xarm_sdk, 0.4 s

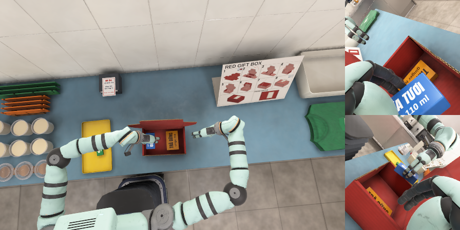R 445 -448 952, 1 26 -97, 1 97 26, 53, tips 13 6 104, 18 72 106, 3 72 106. L 450 -188 924, 3 0 -100, 8 100 1, 42, tips 13 -9 104, 18 -64 105, 3 -65 105. Base. Camera 343 -296 1990, 21 -2 -98, -12 -99 0
right.set_servo_cartesian([444.9, -448.4, 952.4, 165.0, 0.2, 179.6])
right.set_gripper_position(559)
right.move_thumb(12.6, 6.4, 104.5)
right.move_index(17.8, 71.7, 105.6)
right.move_middle(3.4, 72.3, 105.6)
left.set_servo_cartesian([449.7, -187.8, 923.8, 179.6, 1.9, 175.2])
left.set_gripper_position(446)
left.move_thumb(13.1, -9.4, 104.4)
left.move_index(18.0, -64.0, 105.4)
left.move_middle(3.1, -64.6, 104.9)
base.move(0.0, 0.0, 0.0)

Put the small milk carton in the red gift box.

right.set_servo_cartesian([445.1, -447.7, 952.7, 164.9, 0.3, 179.6])
right.set_gripper_position(553)
right.move_thumb(12.6, 6.6, 104.5)
right.move_middle(3.4, 72.1, 105.6)
left.set_servo_cartesian([454.9, -211.9, 858.2, 180.1, 3.2, 175.6])
left.set_gripper_position(290)
left.move_thumb(13.9, -23.4, 102.7)
left.move_index(17.7, -54.2, 103.5)
left.move_middle(3.2, -60.3, 104.1)
base.move(0.1, 0.2, 0.0)
